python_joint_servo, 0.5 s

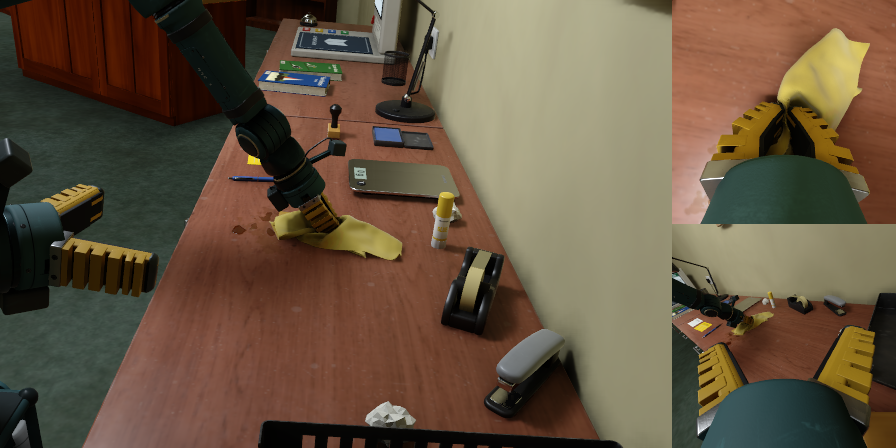R joints 17 29 -10 129 112 65 12, 544 -211 219, 78 62 -13, 61 -79 -8, 87. L joints -5 63 -23 81 129 1 51, 740 242 18, 59 5 -81, 9 -100 0, 2. Torso joints 101. Camera 711 -714 497, 4 89 -45, 100 0 8
right.servo_j([0.299, 0.514, -0.172, 2.253, 1.951, 1.142, 0.205])
right.gripper.move(0.087)
left.servo_j([-0.094, 1.107, -0.408, 1.417, 2.253, 0.020, 0.898])
left.gripper.move(0.002)
torso.move(0.101)

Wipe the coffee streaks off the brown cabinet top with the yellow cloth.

right.servo_j([0.300, 0.515, -0.172, 2.252, 1.950, 1.142, 0.207])
left.servo_j([-0.302, 1.082, -0.651, 1.724, 2.454, 0.237, 0.838])
left.gripper.move(0.001)
